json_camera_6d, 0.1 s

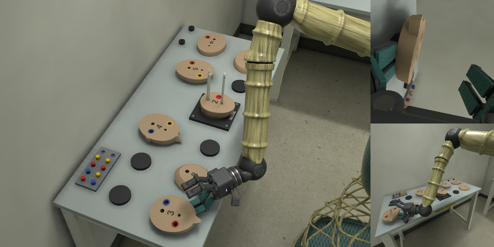R 9 233 1228, -88 43 -21, -12 -63 -77, 105. Base. Camera 1932, 0 -68 -73
{"arm": {"position": [0.009, 0.233, 1.228], "rotation": [0.461, 0.653, -0.601, -0.118, -0.626, -0.771], "gripper": 0.105}, "base": [0.000, 0.000, 0.000]}

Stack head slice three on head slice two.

{"arm": {"position": [0.009, 0.233, 1.228], "rotation": [0.461, 0.653, -0.601, -0.118, -0.626, -0.771], "gripper": 0.105}, "base": [0.000, 0.000, 0.000]}
